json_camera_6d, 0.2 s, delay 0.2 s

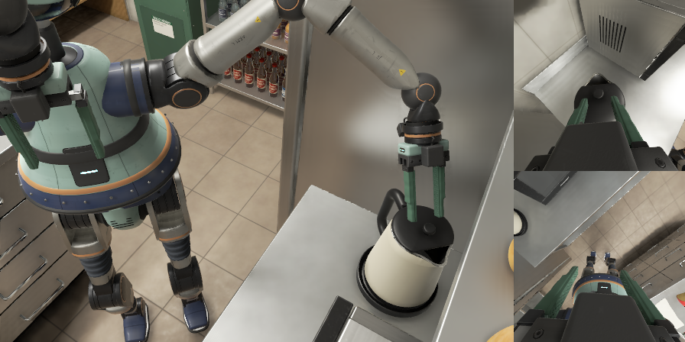R -272 -24 612, 0 66 75, -97 17 -15, 80. L 321 79 820, 12 97 21, -98 15 -14, 44. Camera 1829, 0 -66 -75
{"right": {"position": [-0.272, -0.024, 0.612], "rotation": [0.226, 0.734, -0.640, -0.974, 0.173, -0.146], "gripper": 0.080}, "left": {"position": [0.321, 0.079, 0.820], "rotation": [0.170, 0.188, -0.967, -0.978, 0.149, -0.143], "gripper": 0.044}}

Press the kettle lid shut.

{"right": {"position": [-0.272, -0.024, 0.613], "rotation": [0.226, 0.735, -0.640, -0.974, 0.172, -0.146], "gripper": 0.080}, "left": {"position": [0.323, 0.103, 0.835], "rotation": [0.168, 0.183, -0.969, -0.978, 0.152, -0.141], "gripper": 0.044}}
